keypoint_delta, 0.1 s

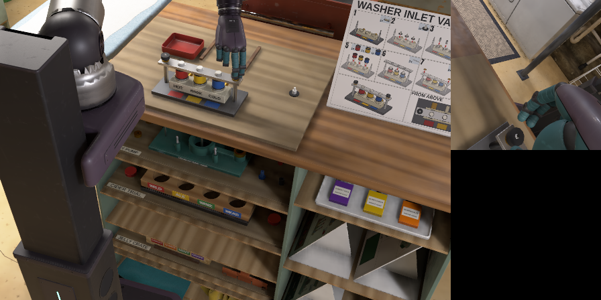R 53 840 1216, 0 100 0, 10 0 -99, 32, tips 15 24 124, 23 71 125, 7 71 125, -10 40 66, -22 40 60. Base. Camera 1856, 2 68 73, 100 -3 0

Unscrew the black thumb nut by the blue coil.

R500515500500501491498501508t500505500i500497500m500497500r500500500l500500500 B500500500
